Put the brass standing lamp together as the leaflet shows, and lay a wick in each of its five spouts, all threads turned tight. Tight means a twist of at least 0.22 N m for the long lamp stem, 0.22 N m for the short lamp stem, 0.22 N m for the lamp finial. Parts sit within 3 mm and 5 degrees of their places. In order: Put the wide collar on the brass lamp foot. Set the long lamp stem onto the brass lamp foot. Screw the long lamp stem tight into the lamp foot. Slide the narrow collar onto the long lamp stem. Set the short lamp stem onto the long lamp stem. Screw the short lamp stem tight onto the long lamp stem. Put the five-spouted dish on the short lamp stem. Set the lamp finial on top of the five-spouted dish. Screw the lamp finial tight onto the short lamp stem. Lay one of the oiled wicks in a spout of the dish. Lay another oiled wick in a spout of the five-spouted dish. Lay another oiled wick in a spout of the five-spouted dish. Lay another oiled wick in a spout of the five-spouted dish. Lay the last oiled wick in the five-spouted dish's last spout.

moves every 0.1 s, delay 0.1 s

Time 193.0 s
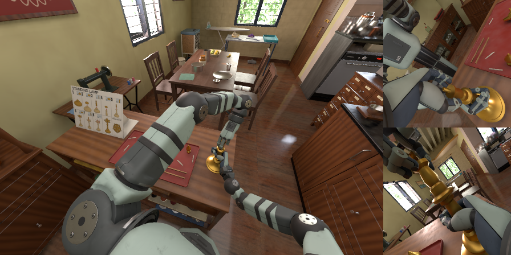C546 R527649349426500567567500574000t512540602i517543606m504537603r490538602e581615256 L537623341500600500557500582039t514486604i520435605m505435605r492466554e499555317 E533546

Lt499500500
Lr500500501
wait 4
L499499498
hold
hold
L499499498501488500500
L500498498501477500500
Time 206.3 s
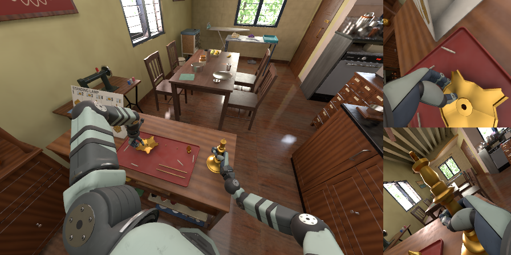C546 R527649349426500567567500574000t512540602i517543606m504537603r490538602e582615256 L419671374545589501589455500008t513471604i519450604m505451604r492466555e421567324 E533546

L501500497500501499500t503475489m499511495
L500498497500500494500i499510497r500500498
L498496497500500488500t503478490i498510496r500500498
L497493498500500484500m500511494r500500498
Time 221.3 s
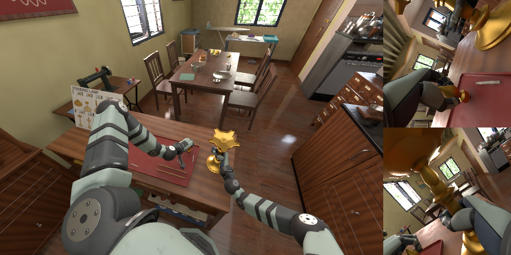C546 R527649349426500567567500574000t512540602i517543606m504537603r490538602e582615256 L496660362508591541430534438023t513482605i520446606m506446606r492466551e433567330 E533546

L500480498r500500498e488489493
L500487498e493492496
hold
L501498499t502483496r500499498
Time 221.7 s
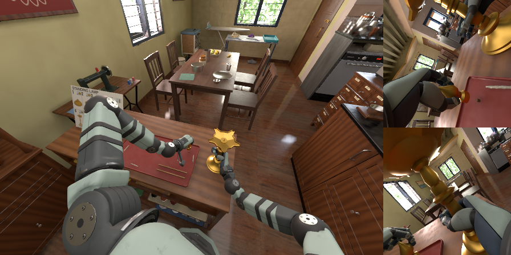C546 R527649349426500567567500574000t512540602i517543606m504537603r490538602e582615256 L496654362508591541430535438023t513482605i520446606m506447606r492466549e429564328 E533546

hold
L500496499
L500487499
L502474499500502500500r500499499
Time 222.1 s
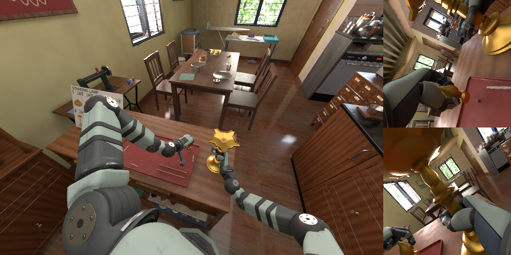C546 R527649349426500567567500574000t512540602i517543606m504537603r490538602e582615256 L496654362508591541430534438023t513482605i520446606m506447605r492465547e429564328 E533546

L509460502500508500500
L513450505499512500500
L515444505499514500500
L516442503499514500500e494464479
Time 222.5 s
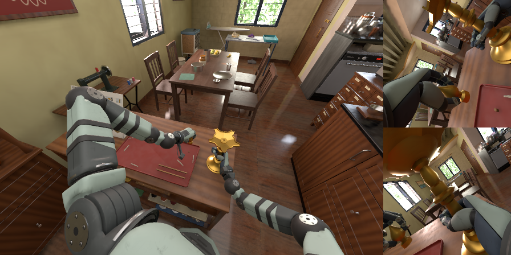C546 R527649349426500567567500574000t512540602i517543606m504537603r490538602e582615256 L500636363513591539422534447023t513482605i520446606m506447605r492464547e424548320 E533546

L519441501499513500500e499469481
L522441499499512500500e505469483
L526443496500512500500
L531445492500512500500
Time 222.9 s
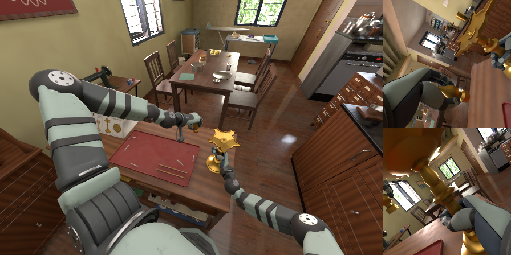C546 R527649349426500567567500574000t512540602i517543606m504537603r490538602e582615256 L508615364519591535414533461023t513482605i520446606m506447605r492464547e424538314 E533546

L537452485500512500500
L541461477500513500500
L542478467500514500500
L540495459499515500500
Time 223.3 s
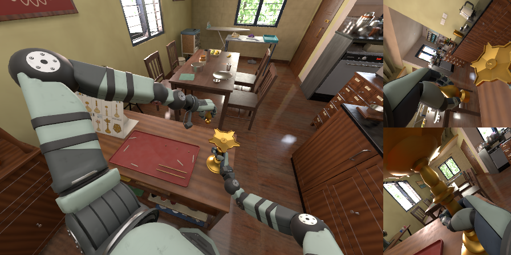C546 R527649349426500567567500574000t512540602i517543606m504537603r490538602e581615256 L525594356526592531408533479023t513482605i520446606m506447605r492464547e434526309 E533546

L534508460499514500500
L526514466500511500500
L515518479500506500500
L506519490
